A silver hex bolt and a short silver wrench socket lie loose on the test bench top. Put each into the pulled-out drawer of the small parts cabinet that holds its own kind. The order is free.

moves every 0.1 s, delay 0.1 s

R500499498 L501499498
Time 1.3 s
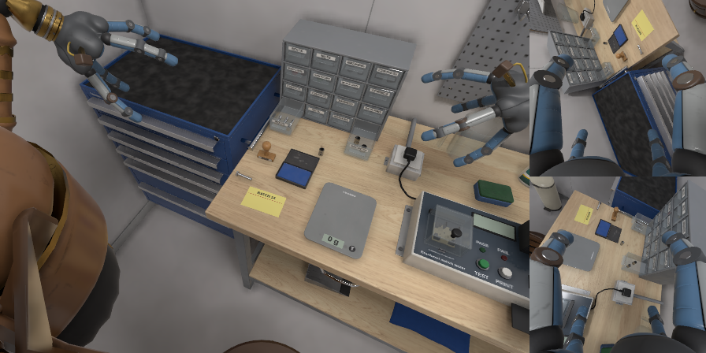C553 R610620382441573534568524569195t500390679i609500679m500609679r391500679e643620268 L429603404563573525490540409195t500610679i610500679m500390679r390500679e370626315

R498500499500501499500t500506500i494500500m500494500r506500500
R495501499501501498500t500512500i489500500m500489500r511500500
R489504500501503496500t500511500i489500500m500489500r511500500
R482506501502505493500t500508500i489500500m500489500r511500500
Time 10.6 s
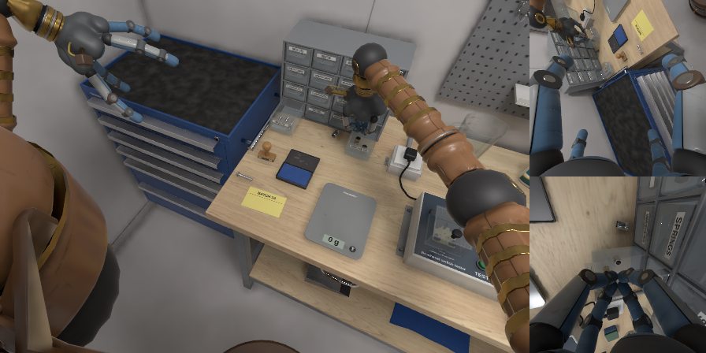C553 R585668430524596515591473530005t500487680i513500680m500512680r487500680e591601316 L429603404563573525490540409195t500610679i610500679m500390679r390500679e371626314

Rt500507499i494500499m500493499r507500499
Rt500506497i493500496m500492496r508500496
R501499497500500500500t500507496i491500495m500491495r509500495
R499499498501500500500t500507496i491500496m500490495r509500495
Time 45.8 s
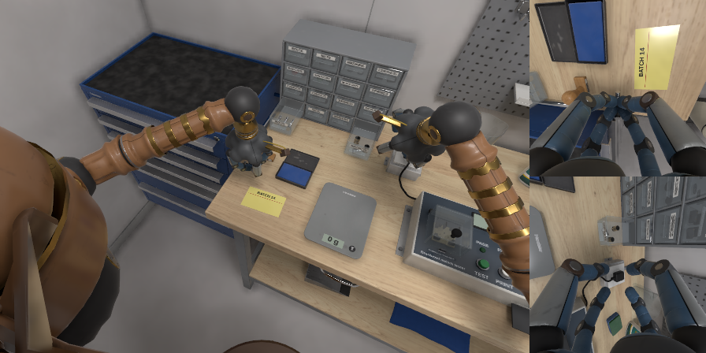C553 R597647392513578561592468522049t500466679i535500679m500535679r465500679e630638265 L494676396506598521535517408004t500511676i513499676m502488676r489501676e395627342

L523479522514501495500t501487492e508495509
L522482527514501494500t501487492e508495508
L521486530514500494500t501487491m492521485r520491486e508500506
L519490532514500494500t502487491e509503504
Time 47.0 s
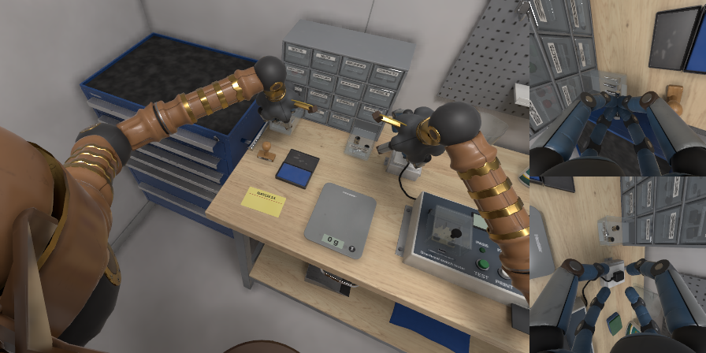C553 R597647392513578561592468522049t500466679i535500679m500535679r465500679e630638265 L518666443515590541537534413004t500511676i513499676m502488676r489501676e419613363

L508506536488500504500t502487492e546475523
L505507530490500503500t502487492
L503506524492500502500t502487492
L501505515495500502500t502487492i476513482m490521486
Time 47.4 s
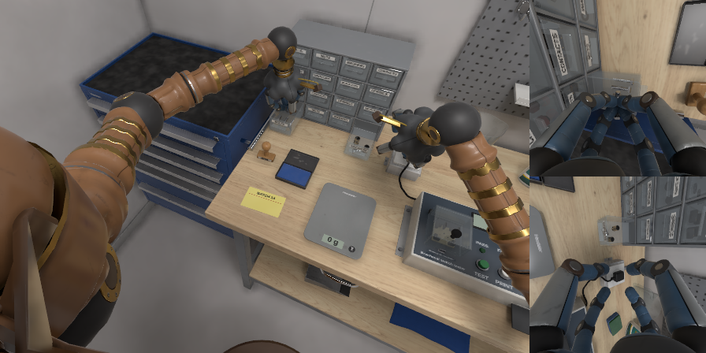C553 R597648392513578561592468522049t500466679i535500679m500535679r465500679e629638265 L520670458511597524535519408004t500511676i512499676m502488676r489501676e437604370

L500502507498500501500t502487492
L499501502t502487492r519488487
Lt502487492
L500499498t502487492
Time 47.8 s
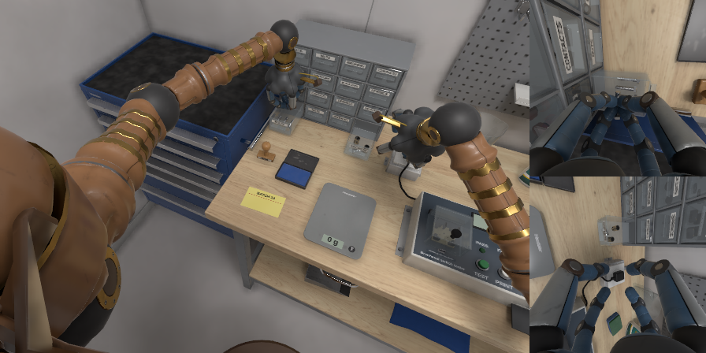C553 R597647392513578561592468522049t500466679i535500679m500535679r465500679e629638265 L521671461509597520535516408004t500511676i512499676m502488676r489501676e441603371

Lt502487491
Lt502487491i476514481r519488486
L500501499t502487491m489521485
L500504499t502487492
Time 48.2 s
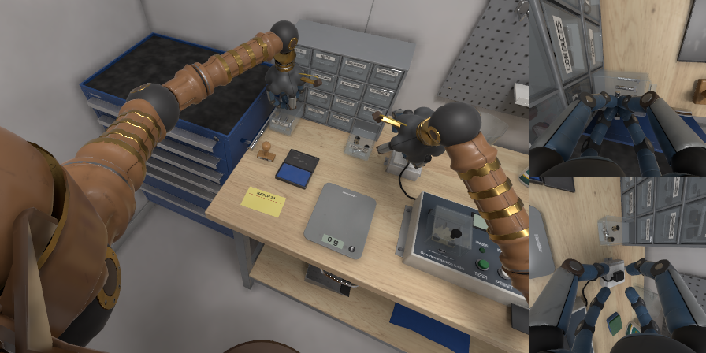C553 R597648392513578561592468522049t500466679i535500679m500535679r465500679e629638265 L521671461509597521535516408004t500511676i513499676m502488676r489501676e441603371

L500508499t502487492r519487486
L500512498t502487492
L500514498t502487492
L500514499t502487492
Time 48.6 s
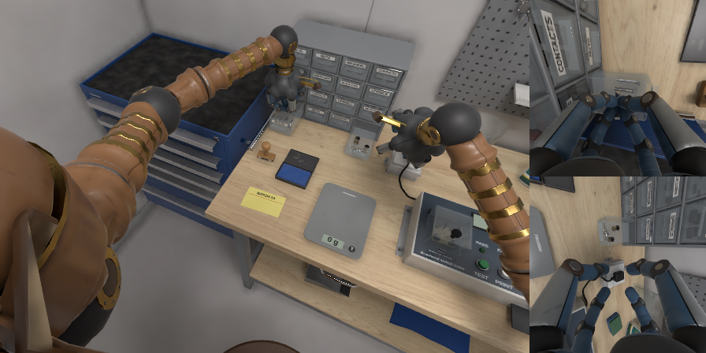C553 R597648392513578561592468522049t500466679i535500679m500535679r465500679e629638265 L521676461509597520535516408004t500511676i512499676m502488676r488501676e442606370

L500512499t503487492
L500509498t503487492m488521485
L500506498t503487492e506499501
L500503498t503487492r519486486
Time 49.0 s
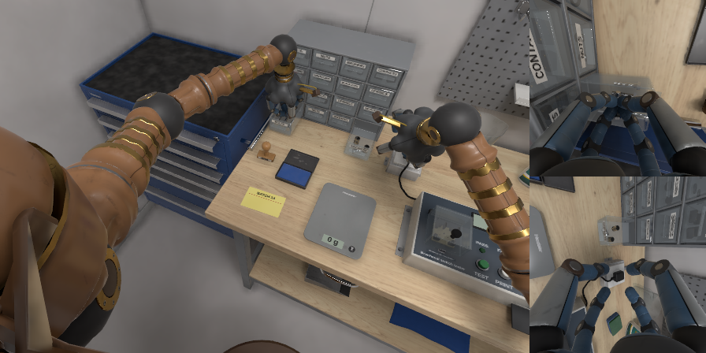C553 R597648392513578561592468522049t500466679i535500679m500535679r465500679e629638265 L521682461509597520535516408004t500511676i512499676m502488676r488501676e442607370

Lt503487492
Lt503487492
Lt503487492
Lt503487492
Lt502490494i480506486m496516489r516494490
Lt501497498i493504496m497506497r505496497
Lt500501500i501500500m500499500r499500500
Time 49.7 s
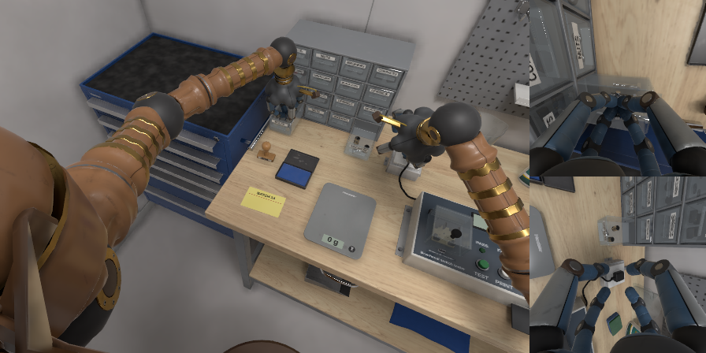C553 R597648392513578561592468522049t500466679i535500679m500535679r465500679e629638265 L521682461509597521535516408004t500511676i513499676m502488676r488501676e442607370

Lt500502500i501500500m500499500r498500500
L500499499t500502500i502500500m500498500r498500500
Lt500503500i503500500m500497500r497500500
hold
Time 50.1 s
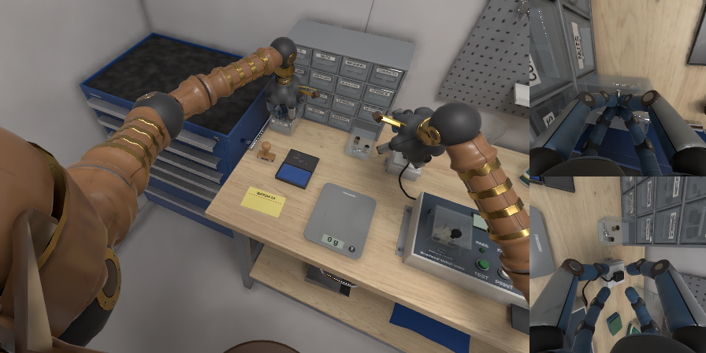C553 R597648392513578561592468522049t500466679i535500679m500535679r465500679e629638265 L521683461509597521535516408009t500514676i515499677m502486677r486501676e442607370

Lt500504501i504500501m499496501r496499501
L500498498t500504502m499496502r496499502
L500496498i503501502m499496502
L500492499t500502501r497500501
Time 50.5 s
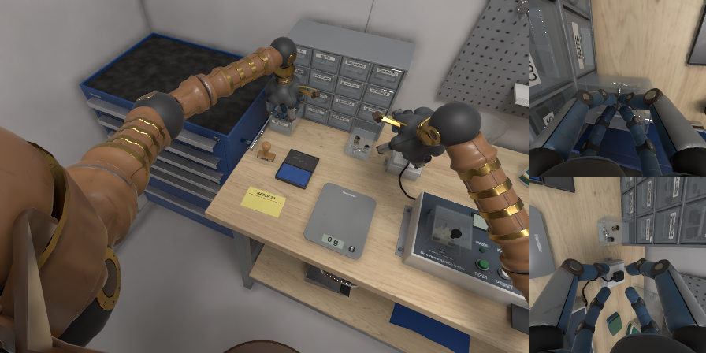C553 R597648392513578561592468522049t500466679i535500679m500535679r465500679e629638265 L521682461509597521535516408017t500519678i518499678m501482678r482500678e442607370

L500486499t500502501r498500501
L500481497t500504501i504500500m499496500r496500501
L499475495502500499500t500509501i509500500m499491500r491500501
L498469492505500499500t500514500i514500500m500486500r486500500
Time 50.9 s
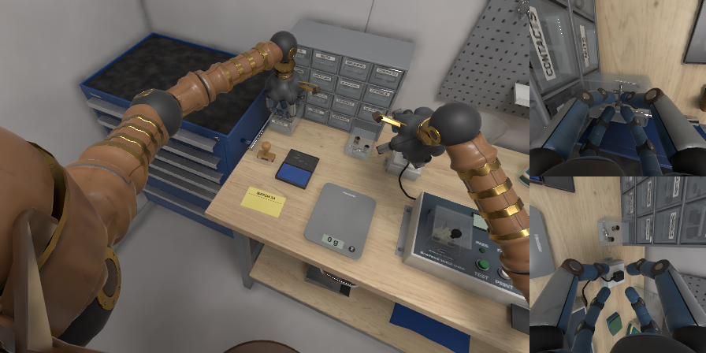C553 R597648392513578561592468522049t500466679i535500679m500535679r465500679e629638265 L521676461510597521535517408024t500522679i522500679m500478678r478500679e439605370

L495467487508500498500t500511500e474497497
L494467481510500497500e468501494
L491470475511500497500e464507489
L489474469512500496500e463512485
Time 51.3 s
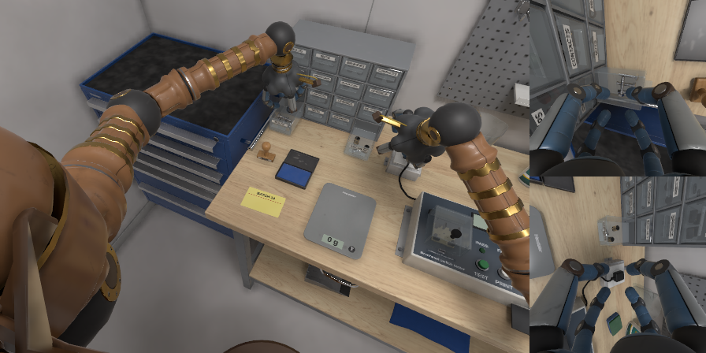C553 R597647392513578561592468522049t500466679i535500679m500535679r465500679e629638265 L519661455513593534536528411049t500535679i534500679m500466679r466500679e424606367

L488478465512500496500e464515481
L488481464511500496500e468516480
L490485466510500497500e473515481
L491489471508500498500e480513484
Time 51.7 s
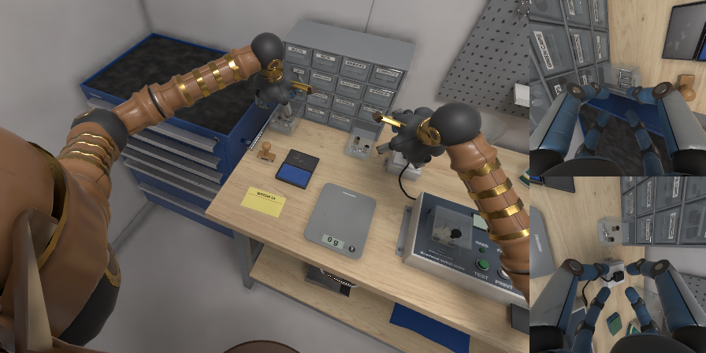C553 R597648392513578561592468522049t500466679i535500679m500535679r465500679e630638265 L513651441519584551538542418050t500535679i534500679m500465679r465500679e407613358

L494493479506500499500e487510488
L497497487504500499500e493506493
L499498493
hold
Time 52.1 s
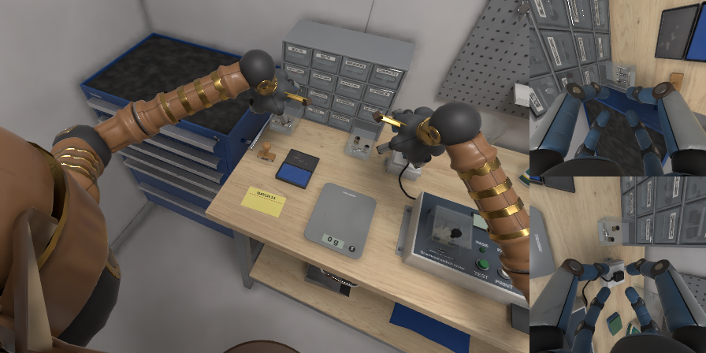C553 R597647392513578561592468522049t500466679i535500679m500535679r465500679e630638265 L511649433521579558539548421050t500535679i534500679m500465679r465500679e403616354

hold
hold
hold
hold
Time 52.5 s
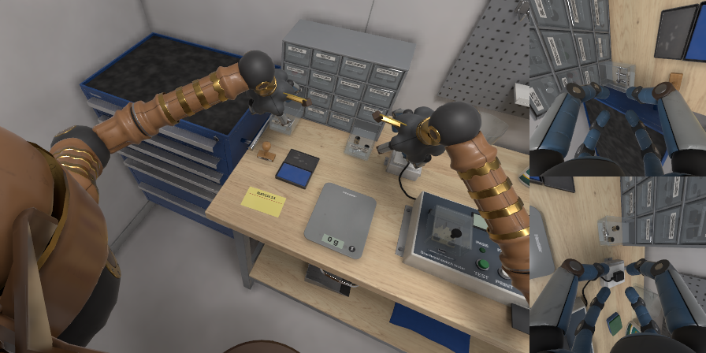C553 R597647392513578561592468522049t500466679i535500679m500535679r465500679e630638265 L511648433520579558539548421050t500535679i534500679m500465679r465500679e402616354

hold
hold
hold
hold
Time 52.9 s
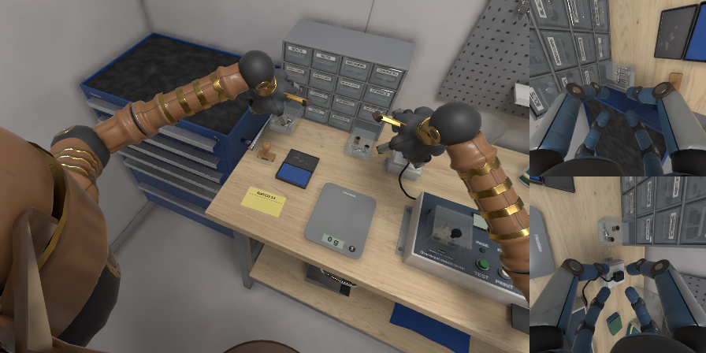C553 R597647392513578561592468522049t500466679i535500679m500535679r465500679e630638265 L511648433520579558539548421050t500535679i534500679m500465679r465500679e403616354

hold
hold
hold
hold
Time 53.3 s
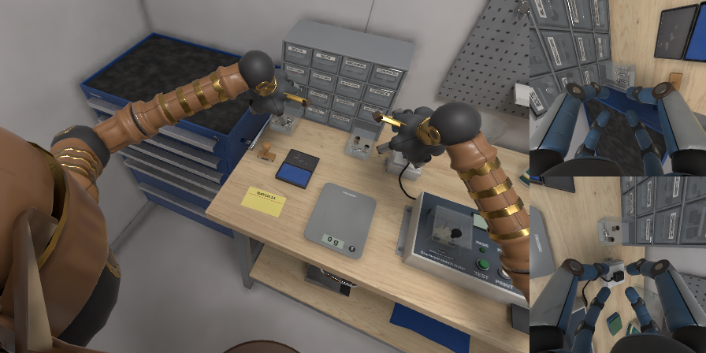C553 R597647392513578561592468522049t500466679i535500679m500535679r465500679e630638265 L511648433520579558539548421050t500535679i534500679m500465679r465500679e403616354

done
